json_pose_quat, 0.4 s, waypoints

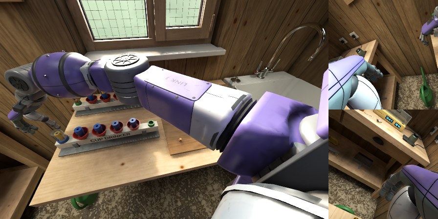R 657 90 117, 0 -2 -100, 62 79 -2, 68, tips 11 -4 124, 24 79 125, 6 79 125, -10 40 66. L 398 359 341, 0 0 -100, -100 0 0, 96, tips 15 12 123, 21 -106 124, 4 -106 125, -13 -107 122. Base. Head -44 44. Camera 145 -58 474, 52 -50 -70, -69 -72 0
{"right": {"position": [0.657, 0.090, 0.117], "rotation": [0.001, 0.326, 0.945, -0.010], "gripper": 0.068, "thumb": [0.011, -0.004, 0.124], "index": [0.024, 0.079, 0.125], "middle": [0.006, 0.079, 0.125], "ring": [-0.010, 0.040, 0.066]}, "left": {"position": [0.398, 0.359, 0.341], "rotation": [0.000, -0.707, 0.707, 0.000], "gripper": 0.096, "thumb": [0.015, 0.012, 0.123], "index": [0.021, -0.106, 0.124], "middle": [0.004, -0.106, 0.125], "ring": [-0.013, -0.107, 0.122]}, "base": [0.000, 0.000, 0.000], "head": [-0.765, 0.769]}

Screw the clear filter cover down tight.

{"right": {"position": [0.629, 0.066, 0.114], "rotation": [0.000, 0.329, 0.944, -0.002], "gripper": 0.040, "thumb": [0.029, 0.026, 0.122], "middle": [0.006, 0.078, 0.125], "ring": [-0.010, 0.041, 0.065]}, "left": {"position": [0.399, 0.361, 0.341], "rotation": [-0.001, -0.707, 0.707, 0.000]}, "base": [0.000, 0.000, 0.001], "head": [-0.764, 0.768]}
